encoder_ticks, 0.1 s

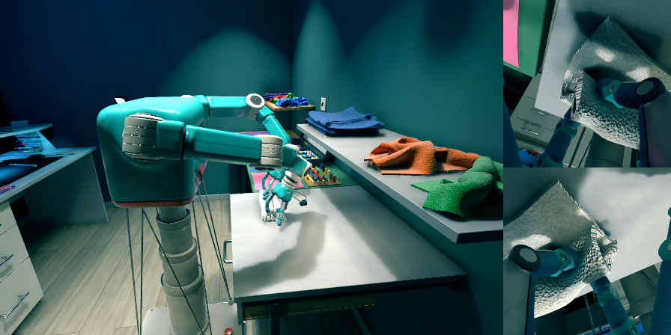R joints 83 4 -98 49 124 -81 -142, 377 25 786, -52 1 -85, -83 -26 50, 15, tips 0 -18 121, 87 0 116, 0 11 123, -87 0 116. L joints 85 41 -115 81 -55 71 22, 384 237 784, -52 2 -85, 81 -29 -50, 16, tips 0 20 122, 85 0 117, 0 -10 121, -87 0 116. Torso joints 435. Base. Camera 267 -899 1298, 4 94 -33, 100 -5 -3
2989,2088,928,2607,3456,1124,437,15,0,-18,121,87,0,116,0,11,123,-87,0,116,3019,2518,737,2971,1428,2852,2298,16,0,20,122,85,0,117,0,-10,121,-87,0,116,435,0,0,2048

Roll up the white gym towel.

3034,2132,893,2734,3403,1231,519,41,0,-27,124,97,0,108,0,29,122,-97,0,109,3057,2558,717,3067,1350,2743,2368,41,0,27,123,95,0,110,0,-30,123,-94,0,111,434,0,0,2048
